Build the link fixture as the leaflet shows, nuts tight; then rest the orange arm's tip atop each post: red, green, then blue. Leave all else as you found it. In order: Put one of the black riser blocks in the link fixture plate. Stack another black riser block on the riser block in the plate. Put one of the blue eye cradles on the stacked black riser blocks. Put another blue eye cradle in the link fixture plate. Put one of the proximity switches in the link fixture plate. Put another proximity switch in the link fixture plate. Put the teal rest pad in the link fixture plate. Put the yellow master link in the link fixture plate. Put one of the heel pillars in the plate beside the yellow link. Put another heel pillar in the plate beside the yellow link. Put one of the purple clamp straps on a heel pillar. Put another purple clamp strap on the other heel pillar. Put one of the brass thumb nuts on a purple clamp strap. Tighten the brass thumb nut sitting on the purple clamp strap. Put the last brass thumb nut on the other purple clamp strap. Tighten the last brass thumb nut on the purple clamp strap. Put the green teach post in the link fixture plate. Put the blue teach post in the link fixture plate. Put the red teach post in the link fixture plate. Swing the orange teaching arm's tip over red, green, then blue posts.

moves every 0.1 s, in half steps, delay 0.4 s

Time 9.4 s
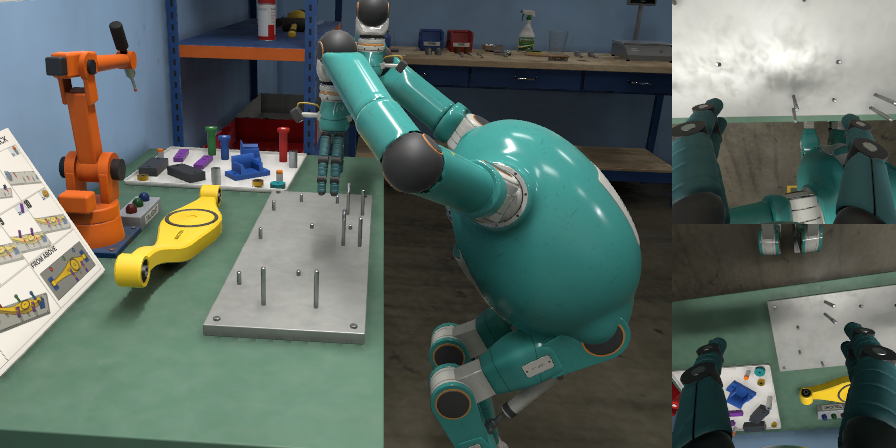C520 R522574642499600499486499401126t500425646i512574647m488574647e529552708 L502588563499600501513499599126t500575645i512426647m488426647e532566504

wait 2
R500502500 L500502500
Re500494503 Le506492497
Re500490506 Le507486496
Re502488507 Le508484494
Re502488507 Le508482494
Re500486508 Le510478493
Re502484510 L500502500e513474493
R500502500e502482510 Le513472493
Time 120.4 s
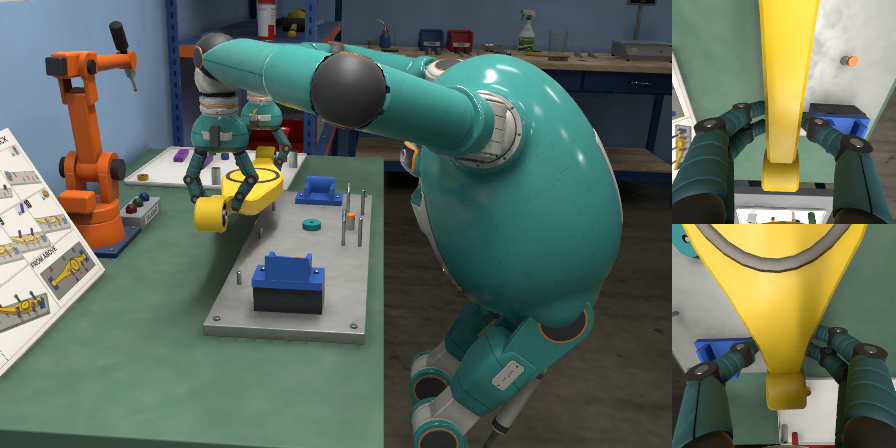C520 R465600622500600501400500506049t500466645i512536646m488530646e502549686 L458587518499600499600501494030t500523645i512476647m488477646e507532461

R547506492 L550512506
R527504492 L530510506
R513500493 L516504507
hold
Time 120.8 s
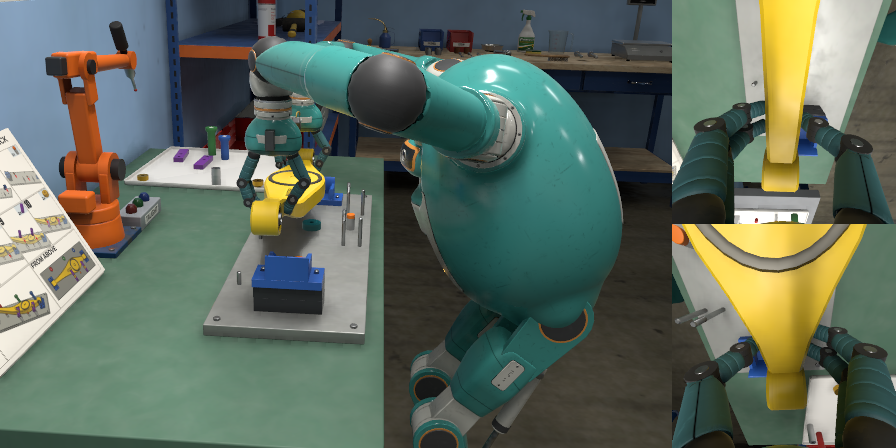C520 R486601622500600501400500507049t500466645i512536646m488530646e508548693 L479588517500600499600500494030t500523645i512476647m488477646e518532454

hold
hold
hold
hold
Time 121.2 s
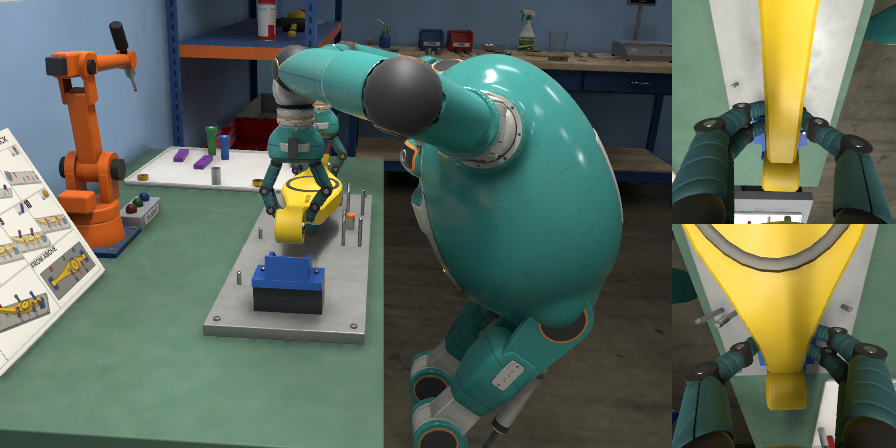C520 R493604622500600501400500507049t500466645i512536646m488530646e509549695 L486591517500600499600500493030t500523645i512476647m488477646e521532452

R498496493 L499500507
R497502494 L499508507
R497514494 L499518507
R497524494 L499528507
R498528493 L499534507
R498528493 L500534508
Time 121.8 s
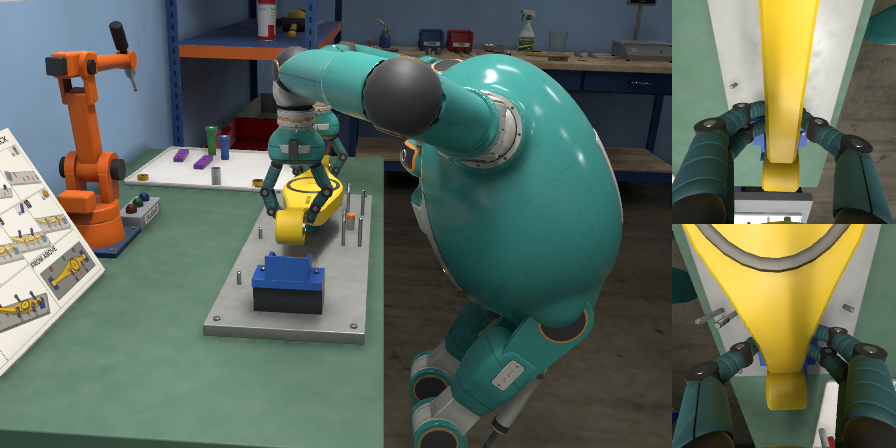C520 R493605622500600501400500507049t500467645i512536646m488530646e509550695 L486592517500600499600500493030t500523645i512476647m488477646e521532452

R498524493 L502526507
R498518493 L502520507
R498506493 L502512507
R497500492 L502506507
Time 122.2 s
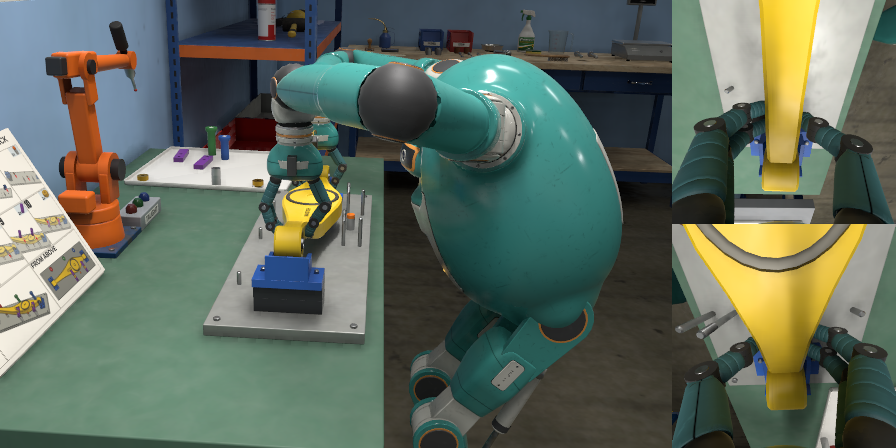C520 R493612622501600501400501507049t500467645i512536646m488530646e509553695 L485599517500600499600500493030t500523645i512476647m488477646e520534452

hold
hold
hold
Rt500514497i500488498m500489498 Lt500487495i500512496m500511497
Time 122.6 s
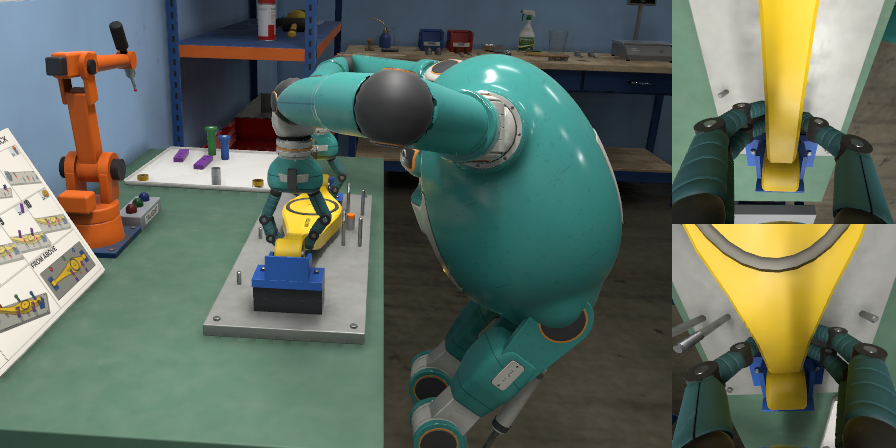C520 R493616622500600501400500507049t500467645i512536646m488530646e509556695 L485604518500600499600500493030t500523645i512476647m488477646e519535452

Rt500501500i500500501m500500501 L500496506t500499500i500501500m500501500
R497492492t500499500i500502500m500502500 Lt500501500i500499500m500499500
R498490493t500498500i500503500m500503500 L500492506t500502500i500497500m500497500
R499478496t500498499i500503499m500503499 L500478503t500503500i500496500m500496500
R500462500t500494500i500507500m500511500 L501460496t500508500i500493500m500492500
R496442513t500491500i500508500m500512500 L505436477500492500500t500513500i500489500m500489500
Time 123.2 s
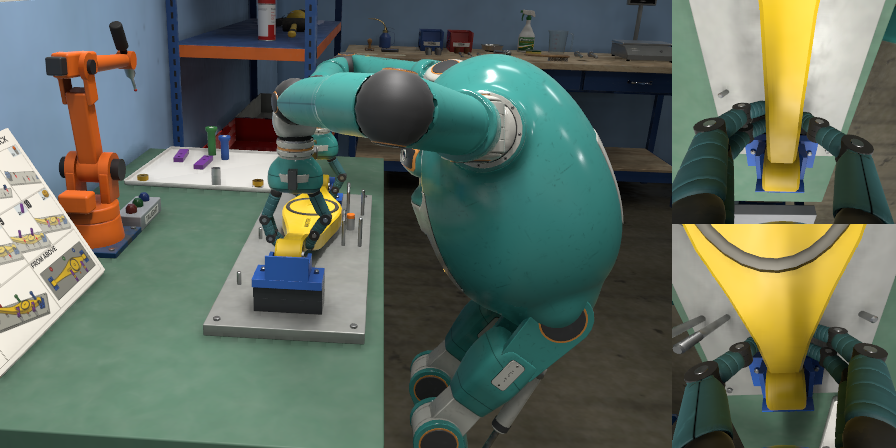C520 R493616622500600501400500508051t500465645i512536647m488530647e509556695 L485604518500600499600500493032t500524645i512475647m488476646e519535452

R494430530t500493500i500504500m500509500 L510418455500480500500
R489442564t500497500i500500499 L518426420500468500500t500506500m500494500
R482466594i500498500 L526444395500458500500t500502500i500498500
R478488615i500499500 L530454382500452500500
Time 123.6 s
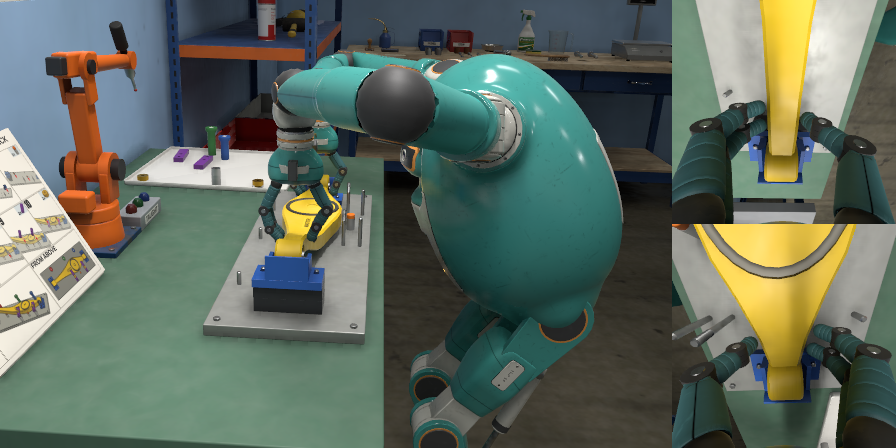C520 R493611621500600500400500507060t500461645i512541647m488535647e509554695 L486599518500600500600500493041t500529645i512471647m488471647e520534452

R474500625 L530458379501450499500e614510482
R473504632 L529460378501450499500
R474504633500500500500 L526464386499454499500
R473506632 L520474416497466500500
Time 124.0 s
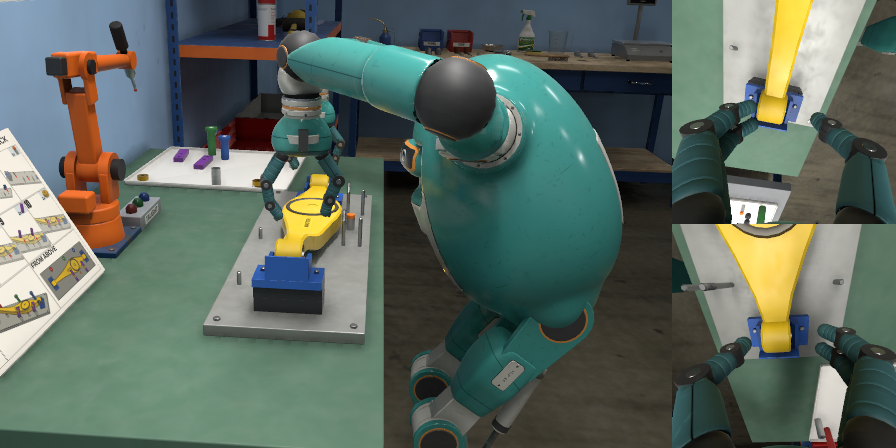C520 R490600635500600500400500507072t500455645i512544646m488544647e520546704 L489583501499600500599501516059t500539645i512462647m488463647e539531446

R473506632 L513484449497480500500
R474506631 L505492474499490499500
R474506633
R476506632
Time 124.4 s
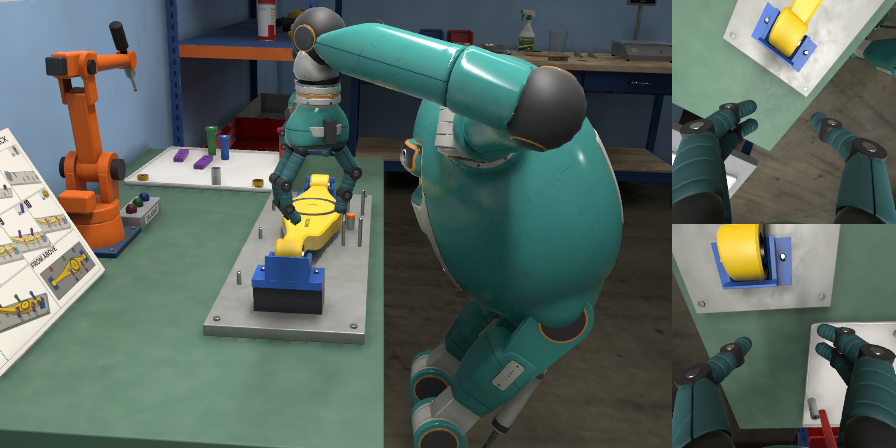C520 R485600663500600499400500508072t500455645i512544646m488544647e541542713 L496574475500600502586500551060t500539645i512462647m488462647e562533443

R476506629
R476506624
R478506609e484504496
R485504577e484502496
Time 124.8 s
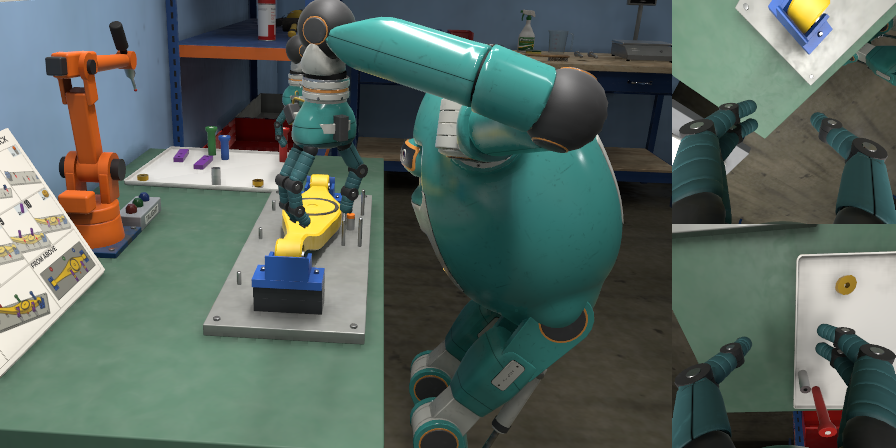C520 R479601693500600499400500508072t500455645i512544646m488544647e550540716 L498572468499600502580500559060t500539645i512462647m488462647e566533444

R490500545e487510499 L500500500
R496500521500500500500e496504499
Re497502500
hold
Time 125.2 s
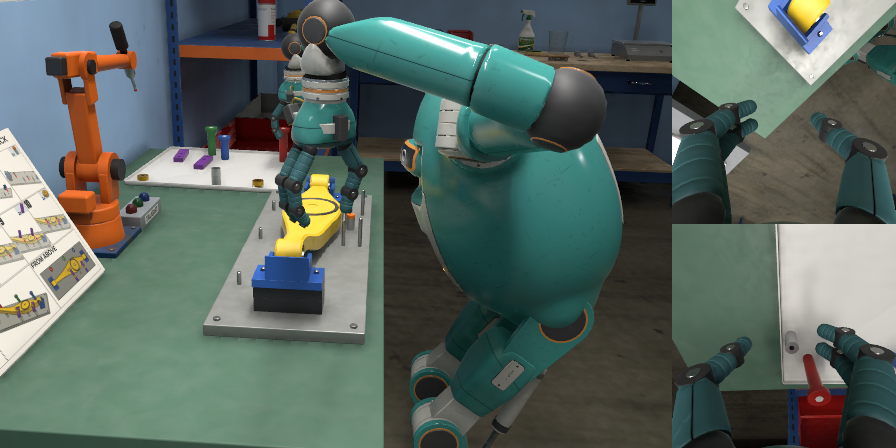C520 R474603720500600499400500508072t500455645i512544646m488544647e549541716 L498572468500600501581500559060t500539645i512462647m488462647e566533444

R499502499
hold
hold
hold
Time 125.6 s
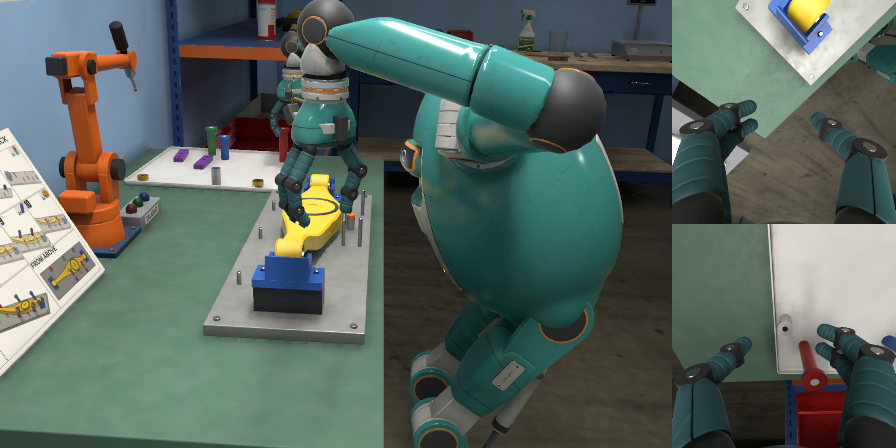C520 R473602726500600499400500508072t500455645i512544646m488544647e547542715 L498572468499600501581500559060t500539645i512462647m488462647e566533444

R500520503501498501500t500509500i500491500m500492500
R500540506t500512500i500488500m500488500
R500556506t500512500i500488500m500488500
R499564504t500512500i500488500m500488500
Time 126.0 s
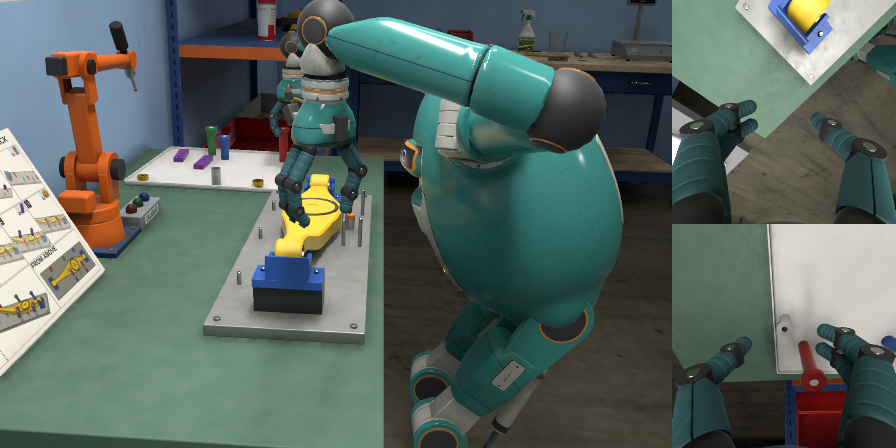C520 R473603726500600499400500508072t500455645i512544646m488544647e547542715 L498572468500600501581500559060t500539645i512462647m488462647e566533444

R500552503t500503500i500498500m500498500
R501532501t500511497i500491498m500491498
R500518500t500501500i500499500m500498500
R500510500t500510498i500492499m500492499
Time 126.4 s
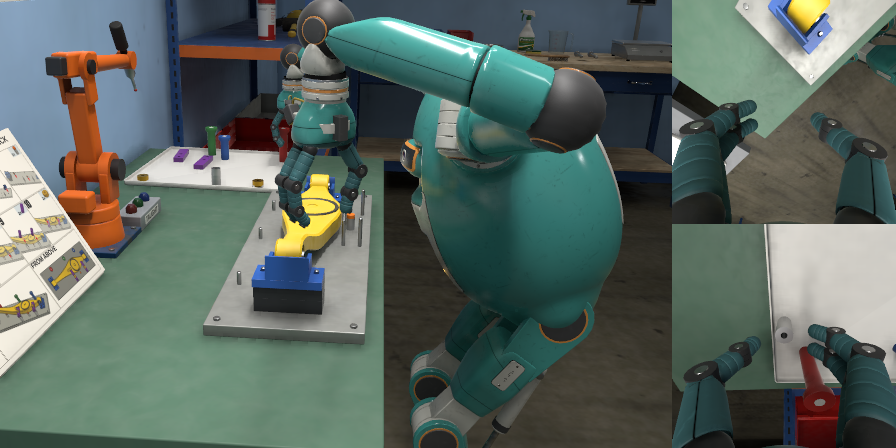C520 R473612727499600499400499507050t500466645i512533647m488533647e547544716 L498572468500600501581500559060t500539645i512462647m488462647e566533444

Rt500499502i500499501m500499501
Rt500507499i500494499m500494499
Rt500497502i500501501m500501501
Rt500497501
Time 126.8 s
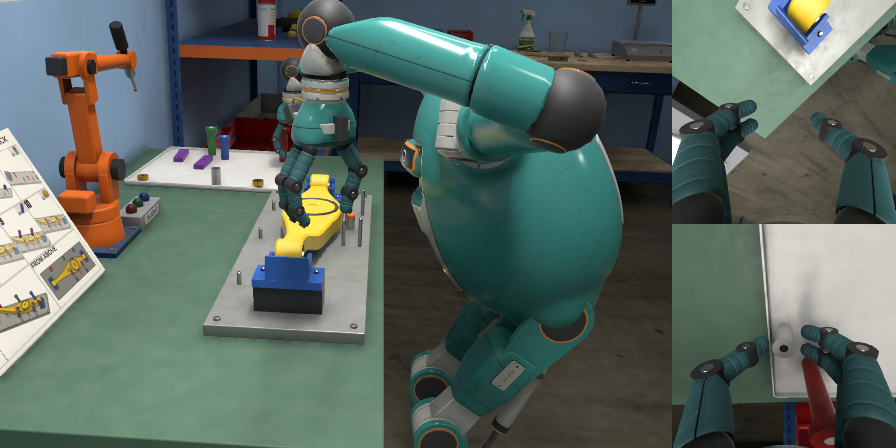C520 R473619728499600500400499507036t500474644i512527646m488526646e546547716 L498572468500600501581500559060t500539645i512462647m488462647e566533444

R500500500501500499500t500502501i500498501m500497501
Rt500512500i500488500m500488500
R503502500m500487500
Rt500503499i500497499m500497499
Rt500505496i500497497m500496497
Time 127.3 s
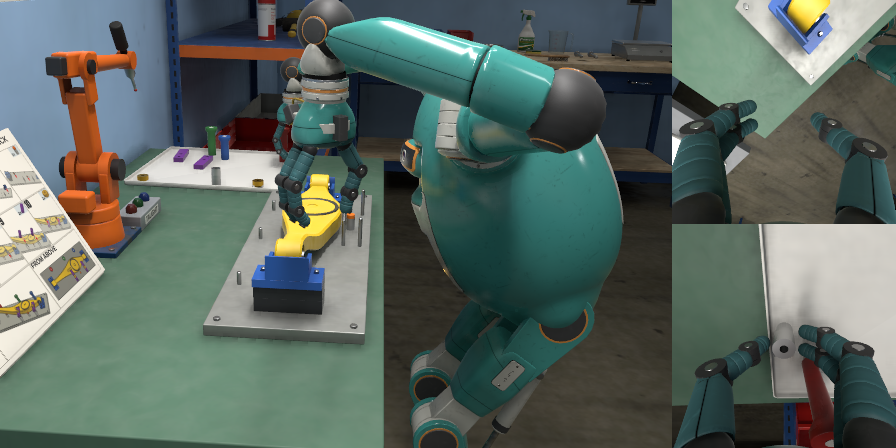C520 R473619728499600500400499507032t500475646i512524647m488524647e546547716 L498572468500600501581500559060t500539645i512462647m488462647e566533444

Rt500513493i500492496m500491495
Rt500517492i500488495m500487494
R499496499t500515493i500489496m500488495
R500482497t500515494i500488496m500486495
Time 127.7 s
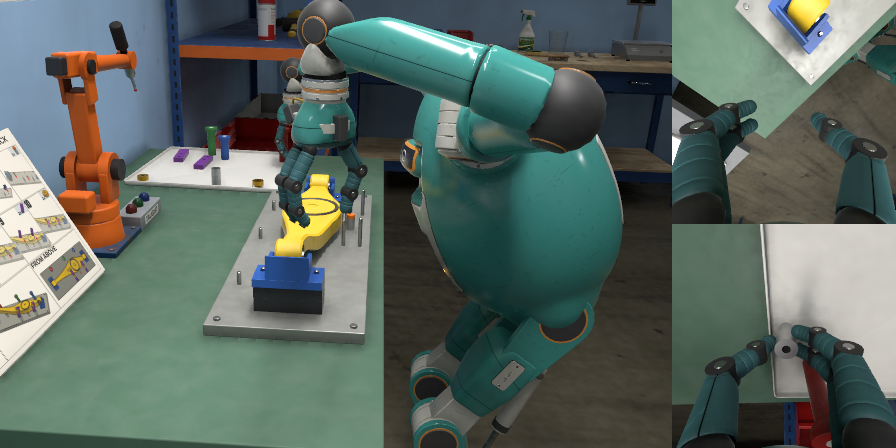C520 R473619728500600500400500507017t500483646i512517647m488517647e546547716 L498572468500600501581500559060t500539645i512462647m488462647e566533444

R501464493
R505446472500494500500
R512436445500488500500
R517442411500482500500
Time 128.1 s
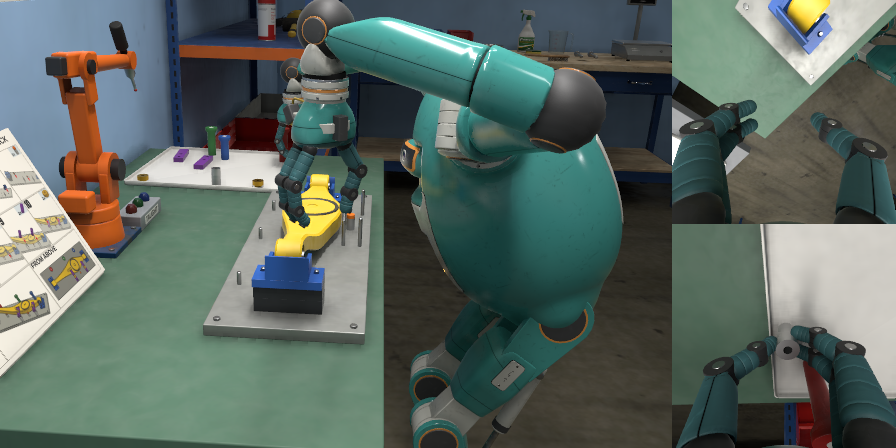C520 R473619727500600500400500507013t500486644i512515645m488516646e546547716 L498572468500600501581500559060t500539645i512462647m488462647e566533444

R522458385500476500500
R524468374500472500500
R526470372499472499500
R526470369499472499500e486490495
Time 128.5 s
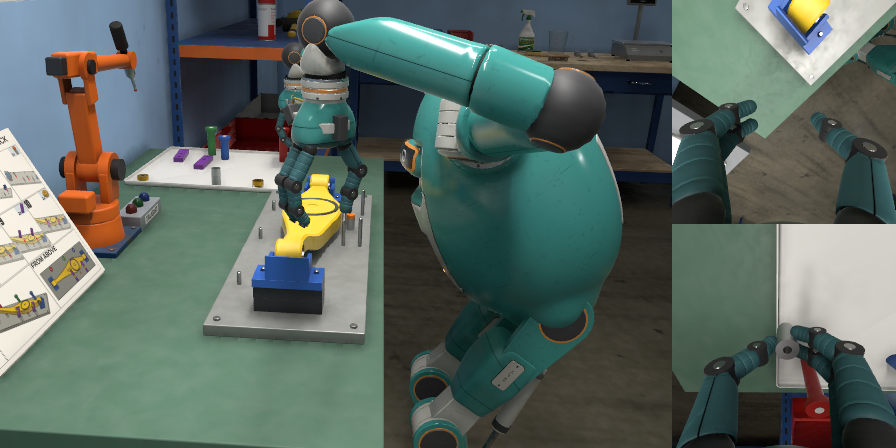C520 R475607719500600501400500500012t500486644i512515646m488515646e549543716 L498572468500600501581500559060t500539645i512462647m488462647e566533444

R526470369497472500500
R526470369497472500500
R527472371499474499500
R526474369499474499500
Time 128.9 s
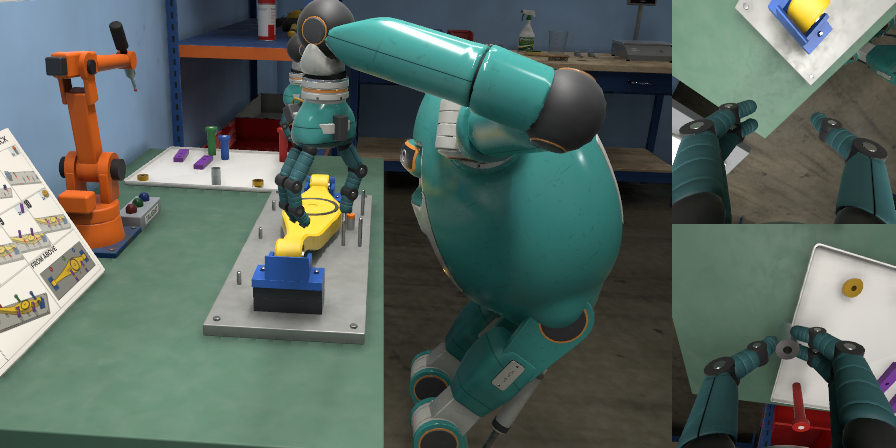C520 R480600691499600501402500480012t500486644i512515646m488515646e551539716 L498572468500600501581500559060t500539645i512462647m488462647e566533444

R526476369499472499500
R524488379499474499500
R522502396499478499500e420514459
R516510429499484499500e443508464
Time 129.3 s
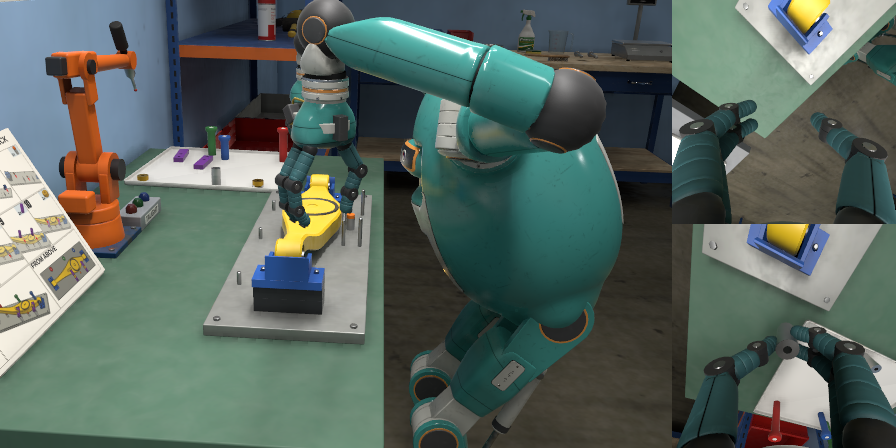C520 R486593662499600501408499460012t500486644i512515646m488515646e543540714 L498572468500600501581500559060t500539645i512462647m488462647e566533444

R509512462499492499500
R502508483
hold
hold
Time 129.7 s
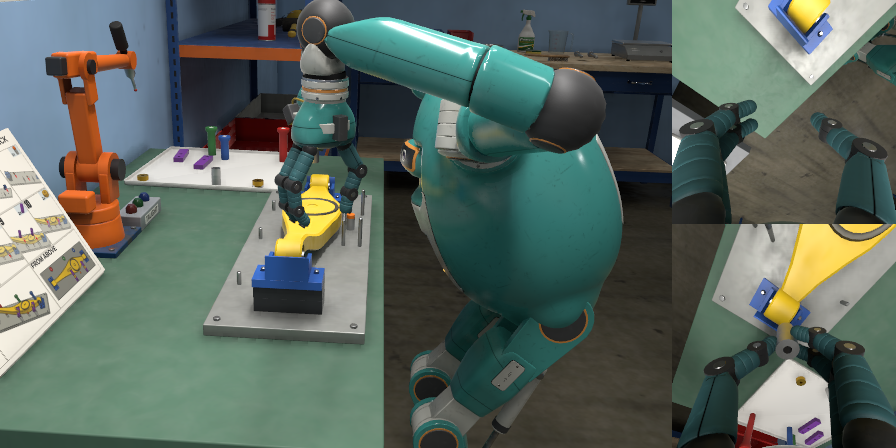C520 R491592637499600501417500444012t500486644i512515646m488515646e524543706 L498572468500600501581500559060t500539645i512462647m488462647e566533444

hold
B500499501
B499497504
B498493509
B497489514
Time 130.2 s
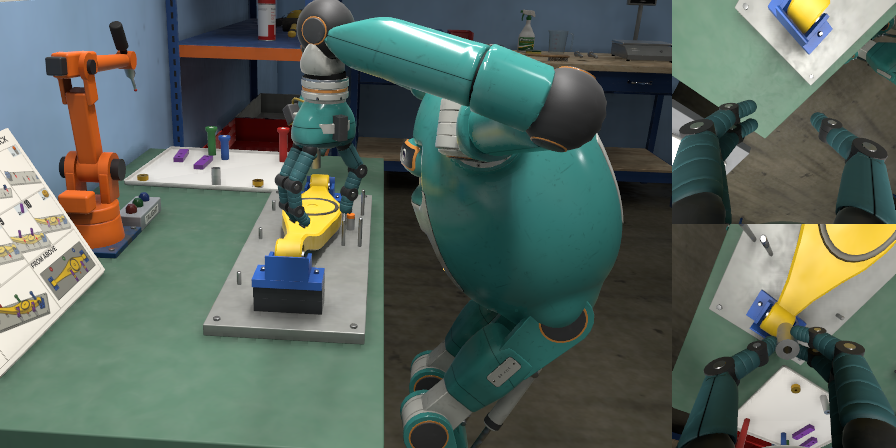C520 R492594634500600500419500442012t500486644i512515646m488515646e520544703 L498572468500600501581500559060t500539645i512462647m488462647e566533444

B495485519
B494482524
B494479528
B493476531
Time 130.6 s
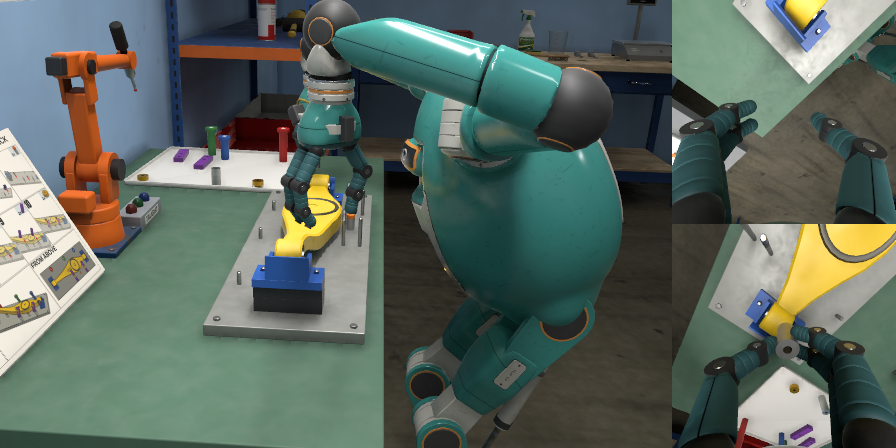C520 R491593634500600500420500440012t500486644i512515646m488515646e518544703 L500572468500600501579500561060t500539645i512462647m488462647e568533445

B492473535
B492470538
B492468541
B491467544
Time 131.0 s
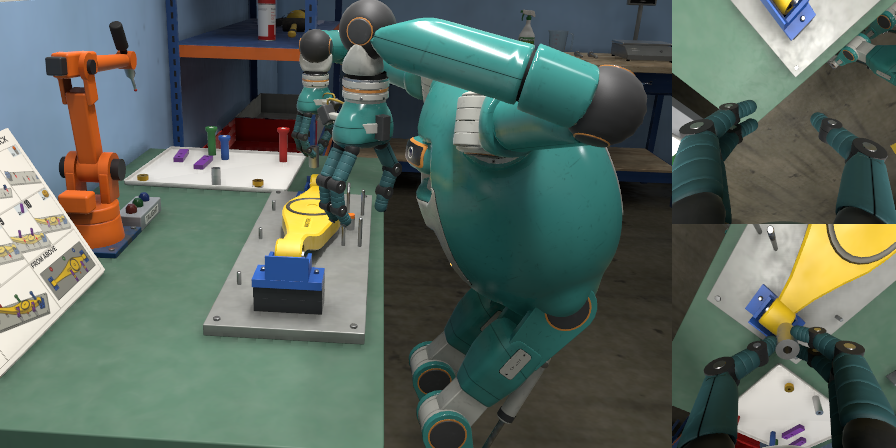C520 R491593635500600500425500434012t500486644i512515646m488515646e513544706 L512572470499600501575500567060t500539645i512462647m488462647e581533452

B490465546
B490463547
B490462549
B490462550
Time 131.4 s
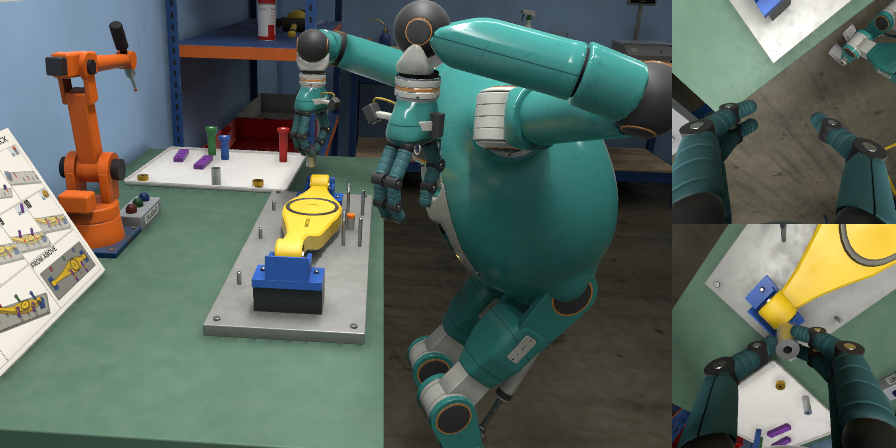C520 R489593637500600500433500426012t500486644i512515646m488515646e503544710 L530572476499600501566500575060t500539645i512462647m488462647e600533465

B490462550
B490461550
B490462548
B490463547
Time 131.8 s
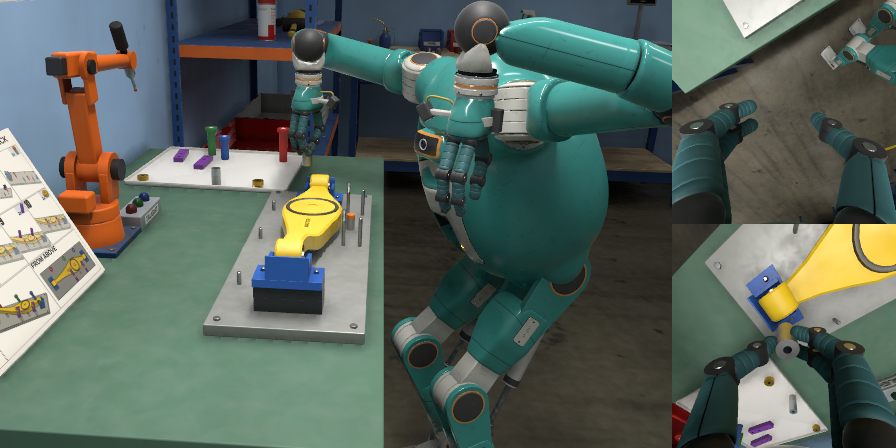C520 R487593639500600500445500417012t500486644i512515646m488515646e489544713 L552572486499600501554500584060t500539645i512462647m488462647e621533485

B491465546
B491467544
B491469541
R500500500 B492470539
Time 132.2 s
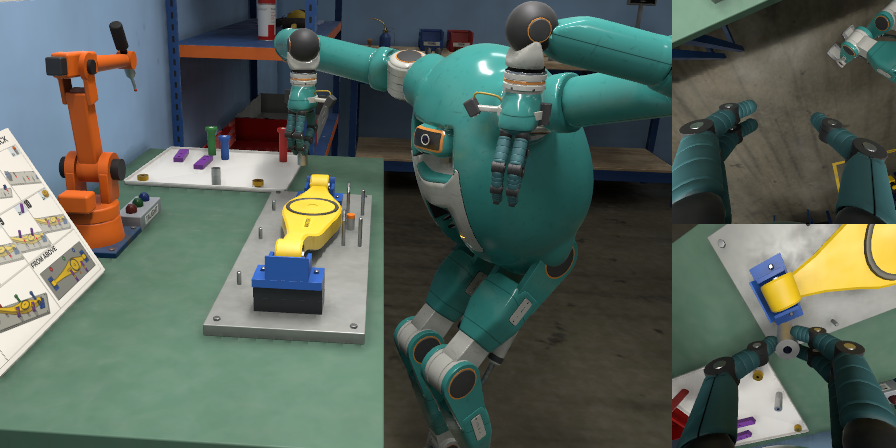C520 R484593640500600500458500409012t500486644i512515646m488515646e475544714 L571572499499600501541500591060t500539645i512462647m488462647e641533509

B492473536
B493476532
B494479527
B495482523
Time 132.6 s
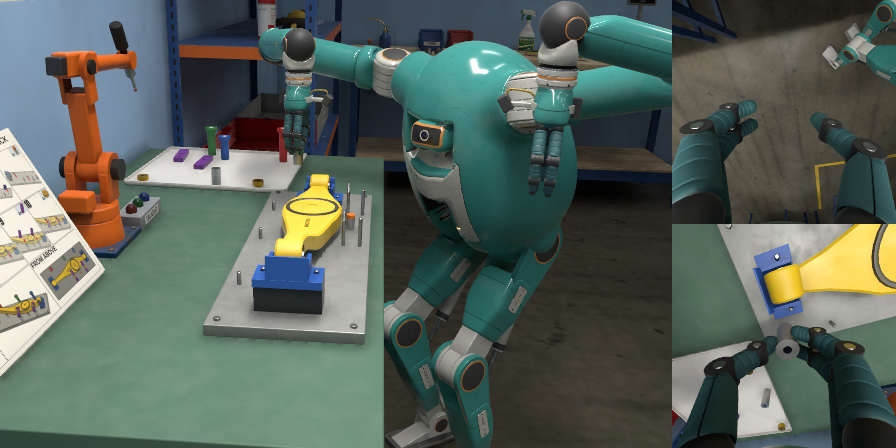C520 R481593641500600500471500404012t500486644i512515646m488515646e463544713 L587572513499600501528500596060t500539645i512462647m488462647e654533532

B496485519
B497489514
B497493510
hold
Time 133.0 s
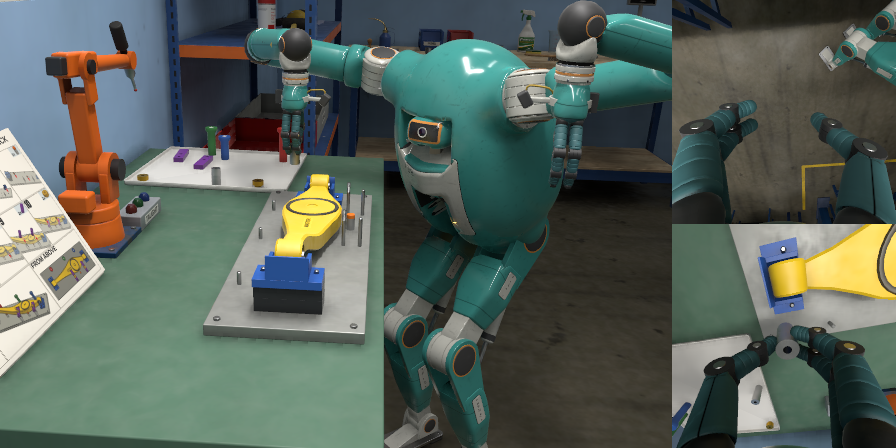C520 R479594641500600500480500402012t500486644i512515646m488515646e454544711 L596572524499600500519500598060t500539645i512462647m488462647e663533551

hold
hold
hold
hold
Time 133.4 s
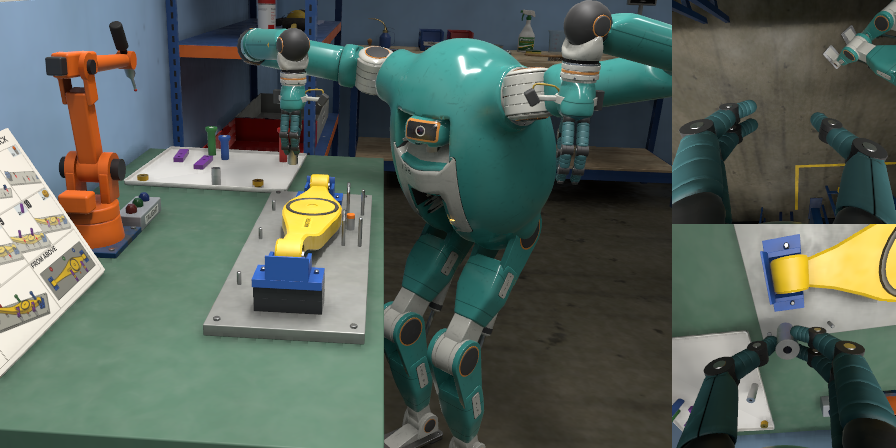C520 R478594641500600500484500401012t500486644i512515646m488515646e449544710 L600572529499600500515500599060t500539645i512462647m488462647e666533560

hold
hold
R503500497
R517498488500496500500
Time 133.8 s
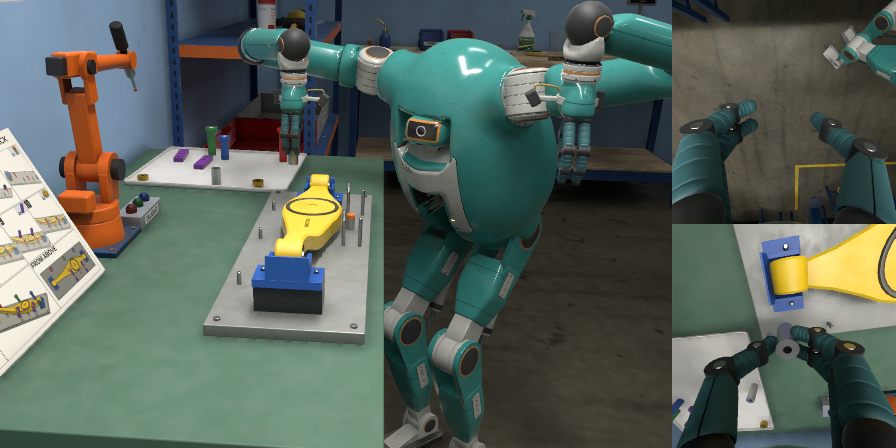C520 R479594641500600500484500401012t500486644i512515646m488515646e449544710 L600572528499600500515500599060t500539645i512462647m488462647e666533560

R536496477500490500500
R567496456500482500500
R594496437500476500500
R606496427500474500500
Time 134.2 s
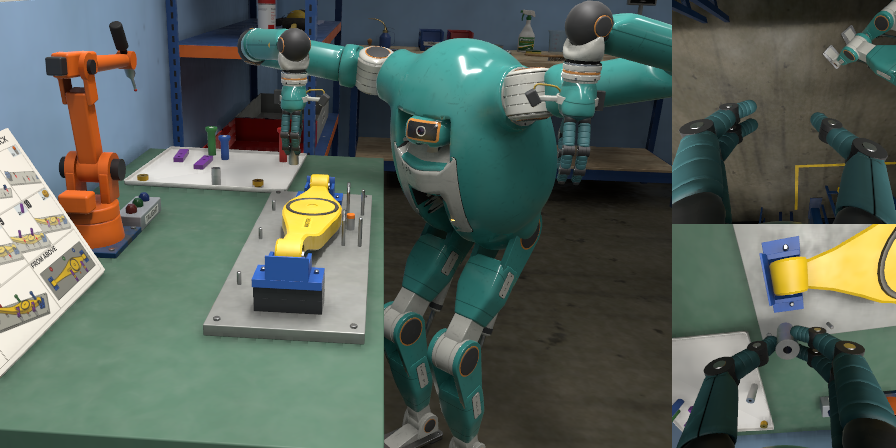C520 R480594640500600500485500401012t500486644i512515645m488515646e449544708 L600572528499600500515500599060t500539645i512462647m488462647e666533560

R610496426500472500500
R601504433500474500500e538498371
R587516445499478499500e542502396
R559522462499486499500
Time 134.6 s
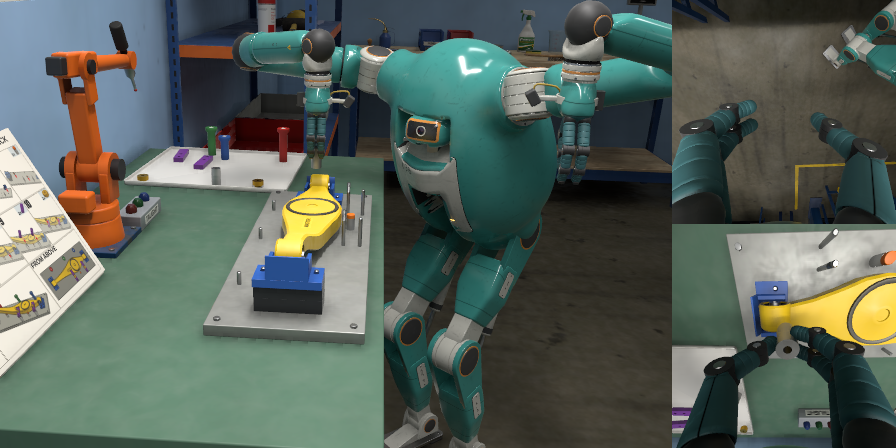C520 R496593630500600500499500400012t500486644i512515645m488515646e448546691 L600572528499600500515500599060t500539645i512462647m488462647e666533560

R528522482499494499500
R508514494
hold
R500500500
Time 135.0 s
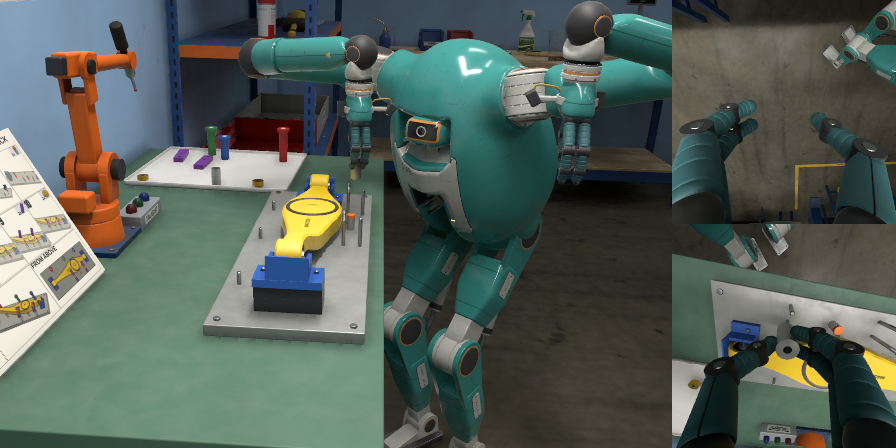C520 R517595616500600500517500401012t500486644i512515645m488515646e456546662 L600572528499600500515500599060t500539645i512462647m488462647e666533560

hold
hold
Rt500514494m500486494
hold
hold
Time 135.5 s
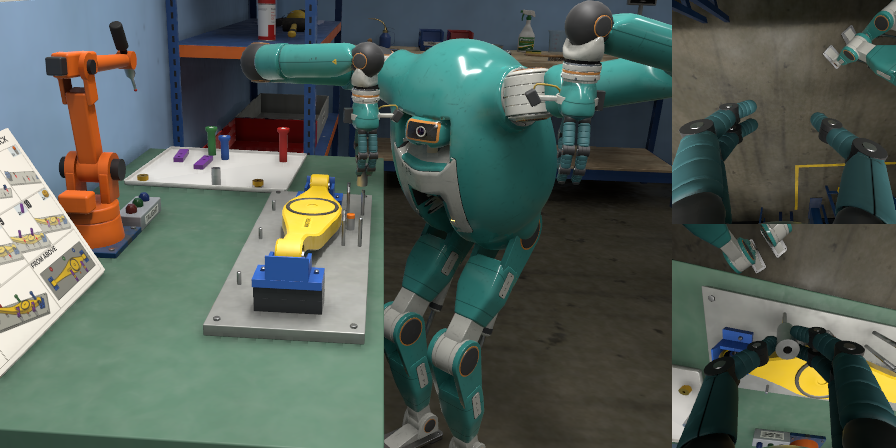C520 R519598615500600500518500402012t500486644i512515645m488515646e458548658 L600572528499600500515500599060t500539645i512462647m488462647e666533560

R500500500
R500504503499498501500
R501506504497498500500
R503506503497500500500
R503506503497500500500
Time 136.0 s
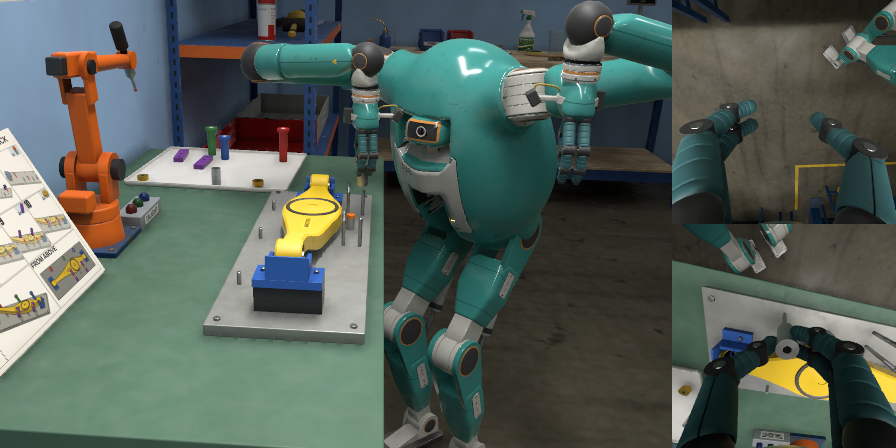C520 R519598615500600500518500402012t500486644i512515645m488515646e458548658 L600572528499600500515500599060t500539645i512462647m488462647e666533560

R503508503497500500500
R501508501
R501508501499500499500
R501508501
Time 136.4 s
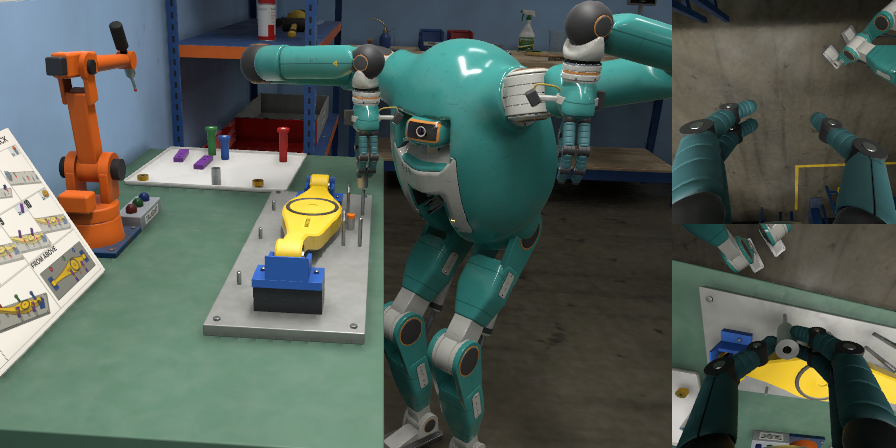C520 R519599615500600498519498402012t500486644i512515645m488515646e458549658 L600572528499600500515500599060t500539645i512462647m488462647e666533560

R499508501
R500508500
R500508500
R500506500
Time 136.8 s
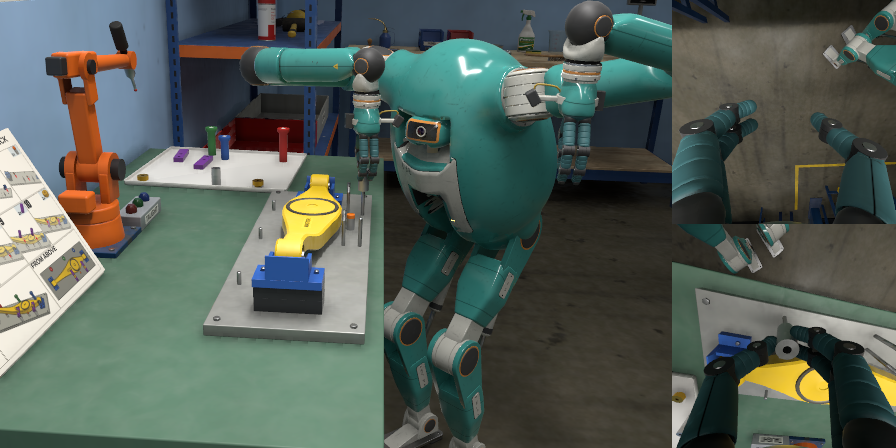C520 R519601615500600497519497402012t500486644i512515645m488515646e457550659 L600572528499600500515500599060t500539645i512462647m488462647e666533560

hold
hold
R500500500
hold
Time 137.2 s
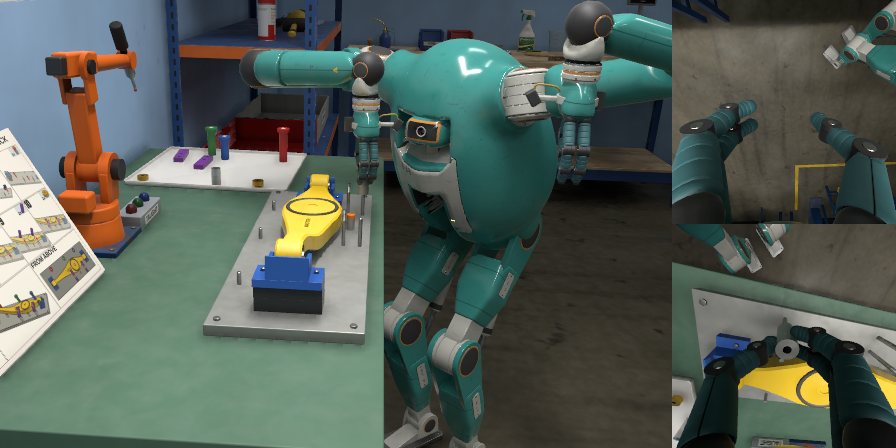C520 R519603615501600496519496402012t500486644i512515645m488515646e457552659 L600572528499600500515500599060t500539645i512462647m488462647e666533560

R500510500
R500528500
R500542500
R501550501
R500544503
